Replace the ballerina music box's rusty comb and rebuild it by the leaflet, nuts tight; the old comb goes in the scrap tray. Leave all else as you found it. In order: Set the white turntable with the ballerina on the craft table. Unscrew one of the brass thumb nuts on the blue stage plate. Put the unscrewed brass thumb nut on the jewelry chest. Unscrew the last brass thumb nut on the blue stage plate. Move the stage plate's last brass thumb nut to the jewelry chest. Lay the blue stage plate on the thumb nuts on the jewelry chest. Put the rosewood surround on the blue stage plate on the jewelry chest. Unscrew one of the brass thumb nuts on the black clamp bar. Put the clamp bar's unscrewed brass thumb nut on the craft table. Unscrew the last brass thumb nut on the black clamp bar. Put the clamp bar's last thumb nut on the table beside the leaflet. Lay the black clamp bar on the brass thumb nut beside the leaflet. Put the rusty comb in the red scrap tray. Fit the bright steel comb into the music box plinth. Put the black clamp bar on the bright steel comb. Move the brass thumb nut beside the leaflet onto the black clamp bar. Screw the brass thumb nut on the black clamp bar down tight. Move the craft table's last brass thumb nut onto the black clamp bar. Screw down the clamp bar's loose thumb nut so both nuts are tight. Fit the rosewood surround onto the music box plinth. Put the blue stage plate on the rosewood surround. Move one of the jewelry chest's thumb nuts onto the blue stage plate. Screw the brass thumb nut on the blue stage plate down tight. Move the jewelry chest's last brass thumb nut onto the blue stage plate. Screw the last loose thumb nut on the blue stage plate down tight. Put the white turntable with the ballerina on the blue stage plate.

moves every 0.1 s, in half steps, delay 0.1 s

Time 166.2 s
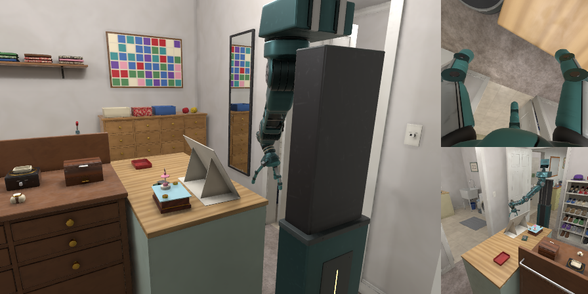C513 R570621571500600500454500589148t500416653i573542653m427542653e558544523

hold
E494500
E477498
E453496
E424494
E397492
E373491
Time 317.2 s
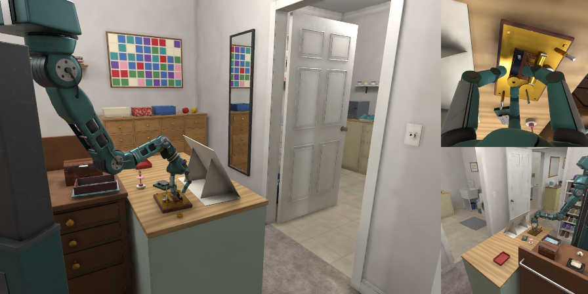C513 R453621538500600500401500485036t500474652i521512652m475514653e403567479

R484498530
R495502552
R498502559t500504499
R511504530t500506499
R533498499t500502500
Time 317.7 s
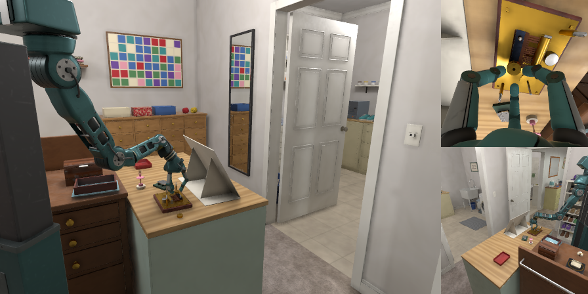C513 R451621546500600500401500485034t500474653i522513652m478513653e402565484

R547496478
R547498479t500499500
R511502486i495497499
R470508490
R464506496i499500500
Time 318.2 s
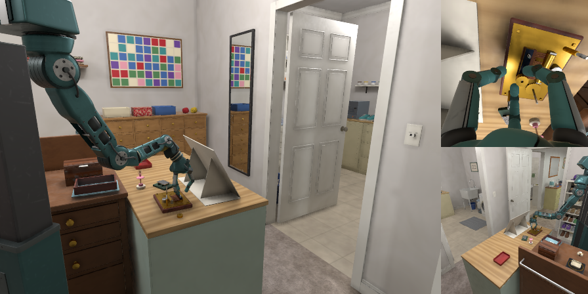C513 R457621542500600500401500485034t500475653i522513653m478513653e406564483

R481500498
hold
hold
hold
hold
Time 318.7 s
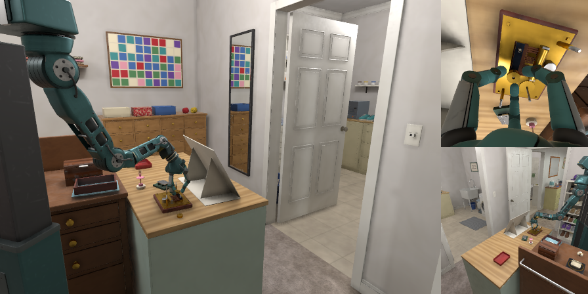C513 R453622542500600500401500485034t500475653i522512653m478513653e403566482

Rt500505500i495497500m505497500
hold
Rt500505500
Rt500505500i495497500m505497500
Rt500505500i495497500m505497500
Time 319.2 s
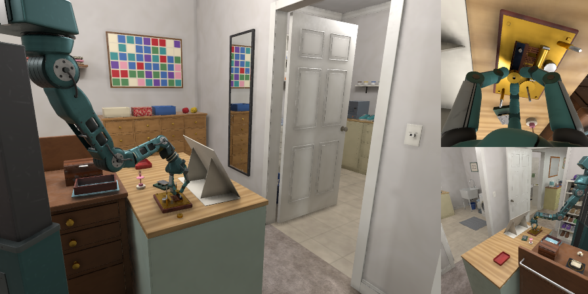C513 R453622542500600500401500485023t500480653i517510653m483510653e403566482

Rt500501500i499499500m501499500
Rt500503498i495497497m505497497
Rt500507496i491495494m509495494
Rt500509495i488493493m511493493
Rt500509496i489494494m510494494
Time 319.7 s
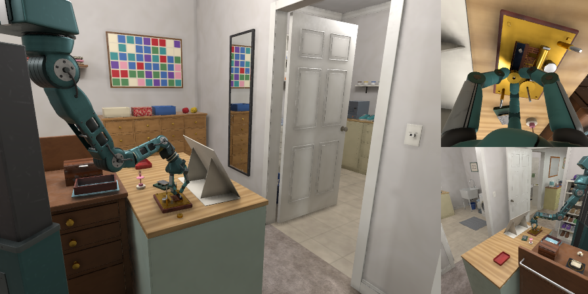C513 R453622542500600500401500485019t500481652i515509652m485509652e403566482

Rm510494495
hold
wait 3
R500498500
hold
hold
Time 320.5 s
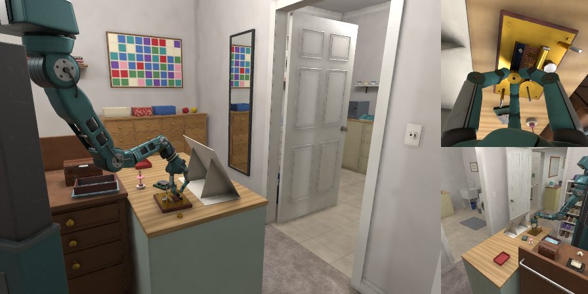C513 R453622542500600500401500485019t500482652i515509652m485509652e403566482

hold
R500500500500492500500
R500500500500482500500
R500500500500478500500
R500498500500478500500
R500498500500474500500
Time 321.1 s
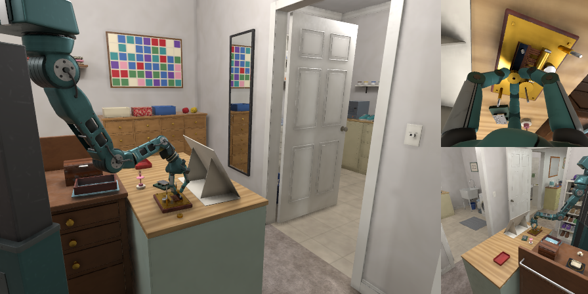C513 R453622542500600500403500475019t500482652i515509652m485509652e403567480

R500498500500468500500
R500498500500466500500
R500496500500466500500
R500494500500468500500
R500492500500472500500
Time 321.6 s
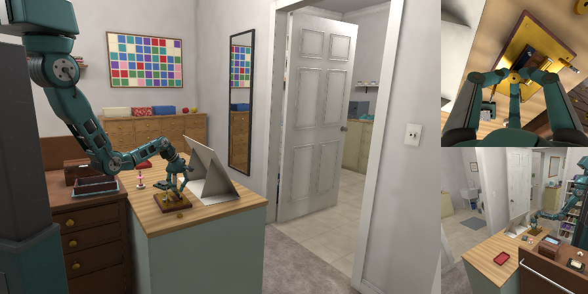C513 R453621542500600500414500448019t500482652i515509652m485509652e403568477

R500494500500484500500
R500496500
Ri491493495m509494496
R499498498
Ri491493495m509494495
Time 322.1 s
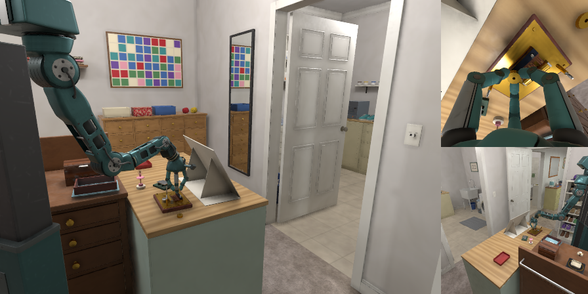C513 R453620542501600500422500438019t500482652i515509652m485509652e403568476

Ri491493495m509493495
Ri491493495m509493495
Ri491493495m509493495
Ri491493495m509493495
Ri491493495m509493495
Ri491493495m509493495
R500492500i491493495m509493495
R500482500i491493495m509493495
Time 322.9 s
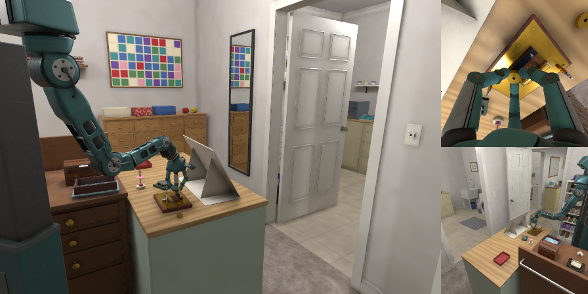C513 R453620542500600500422500438019t500482652i515509652m485509652e403568476

R500466500i491493495m509493495
R504456498501504502500i491493495m509493495
R516458487501518502500i491493495m509493495
R529468474500536500500i491493495m509493495
R538482465500548500500i491493495m509493495
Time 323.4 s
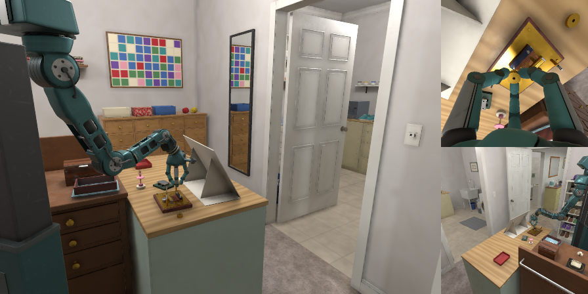C513 R454611541500600500418500442019t500482652i515509652m485509652e404568477

R542494463500552500500i491492495m509493495
R544500462498552501500i491492495m508493495
R544500462498552501500i491492495m508493495
R542500463499552498500i491492495m508493495
R542500463499552498500t500509496i491492495m508493496
